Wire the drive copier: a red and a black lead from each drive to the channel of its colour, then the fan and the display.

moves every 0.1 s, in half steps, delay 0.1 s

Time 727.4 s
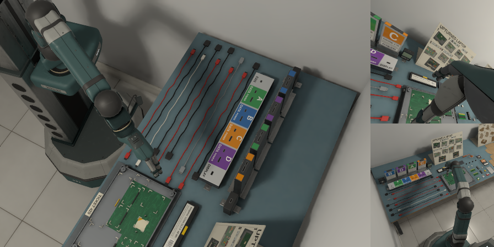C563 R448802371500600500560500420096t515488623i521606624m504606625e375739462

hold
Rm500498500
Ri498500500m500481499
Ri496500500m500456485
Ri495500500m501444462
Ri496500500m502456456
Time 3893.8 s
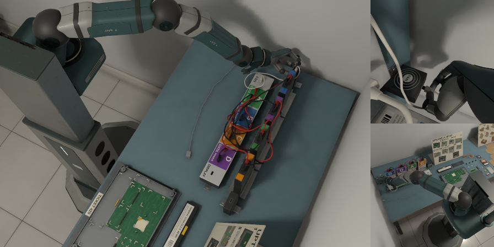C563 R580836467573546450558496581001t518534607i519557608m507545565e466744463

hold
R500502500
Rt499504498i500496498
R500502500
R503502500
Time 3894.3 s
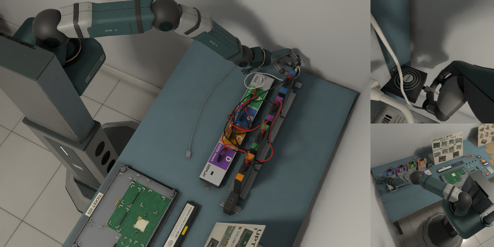C563 R580836467573546450558496581001t518535606i518557608m507545565e466745463

hold
R501502502
hold
R498502501
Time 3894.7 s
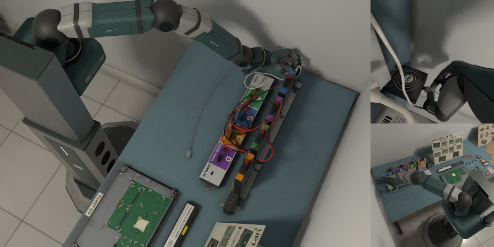C563 R580836467573546450558496581001t517535606i518557608m507545565e466745463

R497500500
R498500497
hold
R502502499
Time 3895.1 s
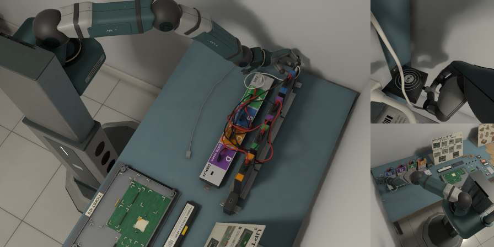C563 R580836467573546450558496581001t517535606i518557608m507545565e466745463

hold
hold
Rt501504498
Rt501505498i501494497m500500499
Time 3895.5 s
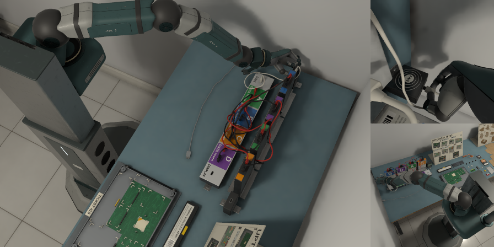C563 R580836467573546450558496581001t517535606i518557608m507545565e466745463

Rt501506498
Rt501507497i501493496m500500498
R500502500
Ri502492496
R497502500
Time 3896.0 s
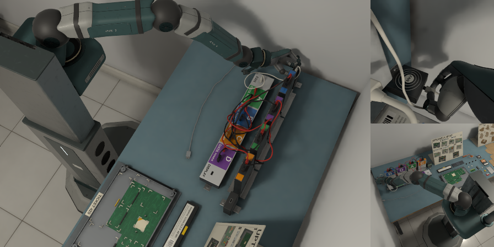C563 R580836467573546450558496581001t517535606i518557608m507545563e466745463

hold
R496500498t501507497
hold
R496502498
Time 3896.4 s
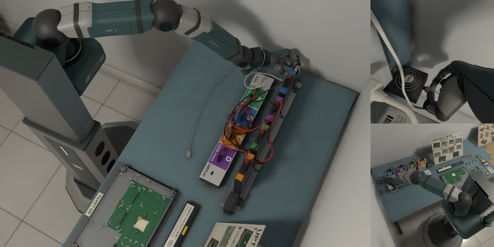C563 R579836467573546450558496581001t518535606i519557609m507545563e466744463

R496502501
R497502500
hold
R502502499
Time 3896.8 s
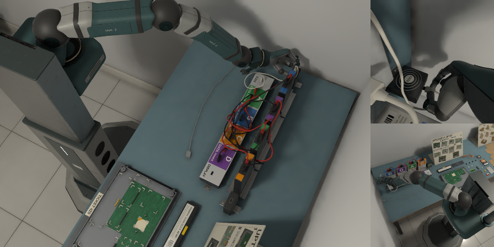C563 R579836467573546450558495581001t518535606i519557609m507545563e466744463

R503502500
hold
R501502502
hold
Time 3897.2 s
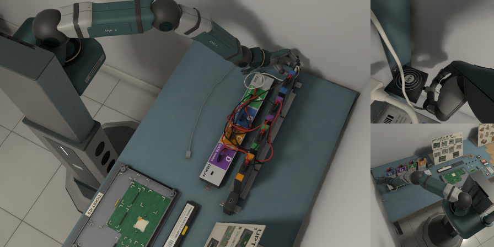C563 R579836467573546450558496581001t518535606i519557609m507545563e466745463

hold
hold
hold
R499500498
R497500500
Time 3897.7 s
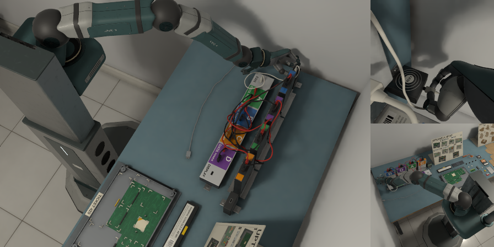C563 R579836467573546450558496581001t517535606i519557609m507545563e466745463

hold
R498502501
hold
hold
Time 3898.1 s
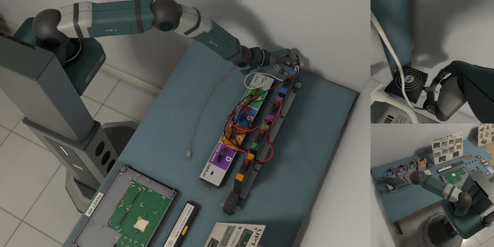C563 R579836467573546450558495581001t518535606i519557609m507545563e466745463

hold
R502502499
hold
hold
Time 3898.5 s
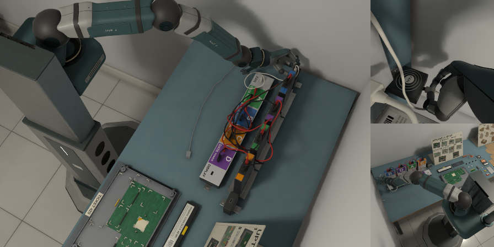C563 R579836467573546450558496581001t517535606i519557609m507545563e466745463

hold
R500504497t502510495i501489493
R500504497502500499500t502511495i501488493
hold
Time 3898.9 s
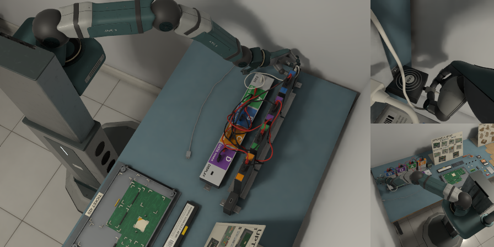C563 R579836467573546450558495581001t517535606i518557608m507545563e466745463

R500504500502500499500
R500506500502500499500
R499506498502500499500
R499506498502502499500
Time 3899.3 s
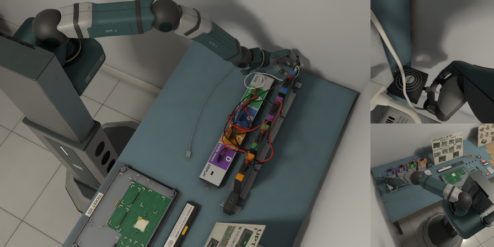C563 R579837467574546450559493581000t517536606i518557609m507545563e466745463

R500508497
R500508497502502499500
hold
hold
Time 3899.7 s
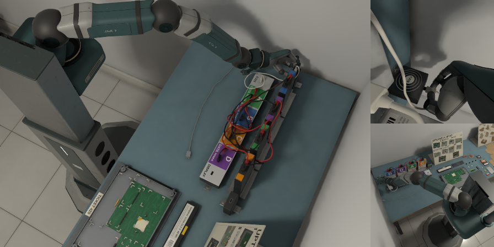C563 R579837467574546451559491580000t517536606i518558609m507545563e466746463

R500502500
R500498500t503509496i502489494
R500494500500500500500t503508496i502490494
R500492500
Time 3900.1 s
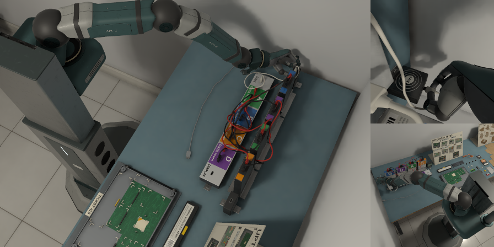C563 R579836467574546451559492580001t518535606i518557609m507545563e466745463

Rt502506497i502492495
Rt500504498i501495497
Rt500503499
Rm500500501
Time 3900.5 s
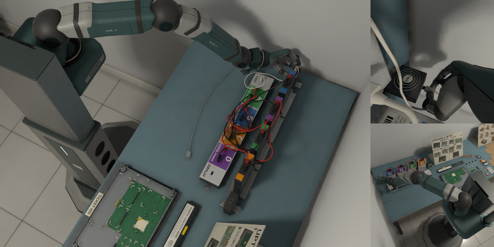C563 R579836467574546451559492580001t519535606i518557608m507545563e466745463

R500498500500500503500i501496498
R503496500496498508500m500500502
R503494500492498513500
R503496500492496516500
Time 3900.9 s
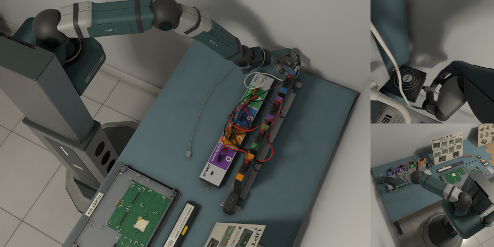C563 R580835467572548450559497581001t519534607i519557608m507545565e466743463

R501498502493498515500
R500502500496498508500
R500502500
R500504500
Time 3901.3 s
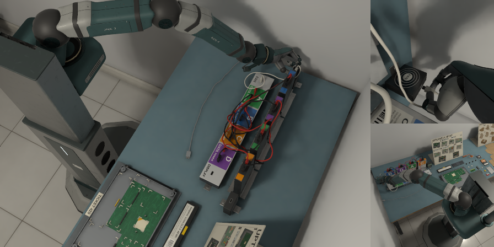C563 R580835467569551449557504582001t519534607i519557608m507545565e466742463

R500504500
hold
hold
hold
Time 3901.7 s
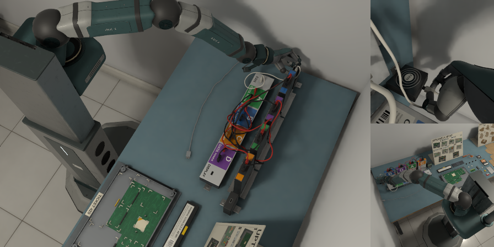C563 R580836467569551449557504582001t519534607i519557608m507545565e466742463

R500496500500500497500
R498494501500500493500
R498496501500500490500
R498498501501500492500
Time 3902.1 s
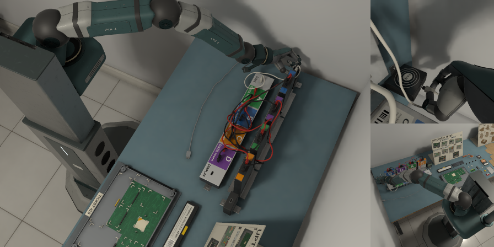C563 R580835467572548449557501582001t519534607i519557608m507545565e466742463

R500502500
hold
R500504500
hold
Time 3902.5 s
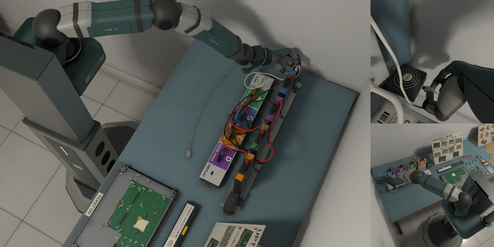C563 R580835467572547449558500582001t519534607i519557608m507545565e466743463

R500502500
hold
hold
R500496500
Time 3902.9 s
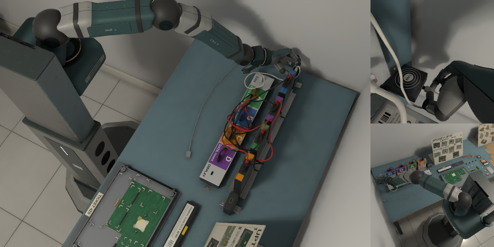C563 R580836467572547449558500582001t519534607i519557608m507545565e466744463

R500494500
R502494499
hold
R500500500
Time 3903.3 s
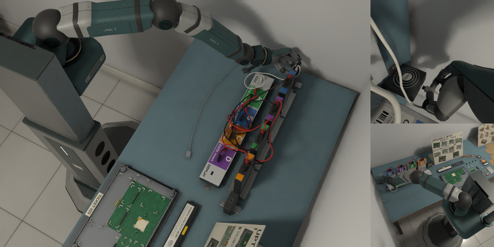C563 R580835467572547449558500582001t519534607i519557608m507545565e466743463

R500504500
hold
R500504500
hold
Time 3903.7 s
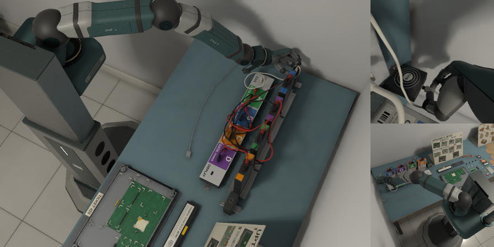C563 R580835467572547449558500582001t519534607i519557608m507545565e466744463

hold
hold
Rt499504498
R500502500
hold
